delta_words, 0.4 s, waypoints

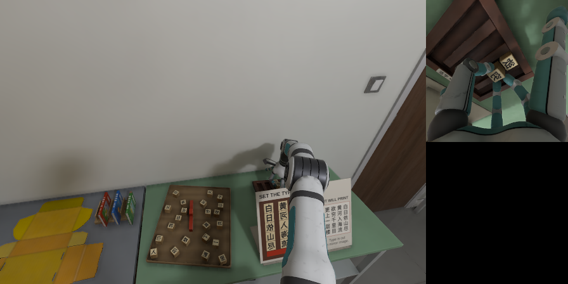R 359 818 747, 0 100 0, 100 0 9, 27, tips 0 -22 146, 107 -35 135, 12 17 146, -12 17 147, -107 -35 135. Base. Camera 876, 0 58 81, 100 0 0

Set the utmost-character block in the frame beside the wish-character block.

R left 2 close 15t500504498i500500500m500497499r500497499l500500500 B500500500
